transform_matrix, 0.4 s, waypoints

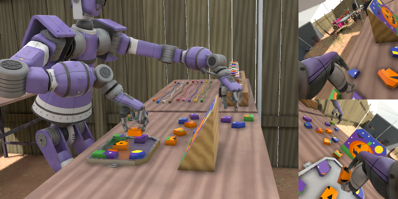R 384 -151 929, 0 1 -100, 89 45 1, 28, tips 15 17 124, 15 76 126, 7 44 63, -10 43 56. L 616 278 923, -1 -1 -100, -87 49 0, 30, tips 14 -15 125, 15 -77 126, 7 -44 74, -10 -40 66. Base. Camera 976 -1072 1252, -49 85 -20, 87 49 -6
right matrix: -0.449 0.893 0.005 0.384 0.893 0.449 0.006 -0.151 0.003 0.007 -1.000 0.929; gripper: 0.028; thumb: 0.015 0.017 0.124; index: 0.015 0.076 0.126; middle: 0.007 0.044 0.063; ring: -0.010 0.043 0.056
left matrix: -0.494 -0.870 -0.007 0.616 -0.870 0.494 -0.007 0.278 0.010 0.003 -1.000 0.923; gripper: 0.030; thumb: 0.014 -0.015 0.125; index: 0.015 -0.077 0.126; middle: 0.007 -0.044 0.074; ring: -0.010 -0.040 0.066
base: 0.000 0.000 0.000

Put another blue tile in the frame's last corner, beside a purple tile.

right matrix: -0.325 0.946 0.003 0.346 0.946 0.325 0.003 -0.206 0.002 0.004 -1.000 0.909; gripper: 0.013; thumb: 0.016 0.030 0.122; index: 0.016 0.064 0.124
left matrix: -0.453 -0.891 -0.001 0.649 -0.891 0.453 -0.001 0.261 0.001 0.000 -1.000 0.889; thumb: 0.015 -0.015 0.125
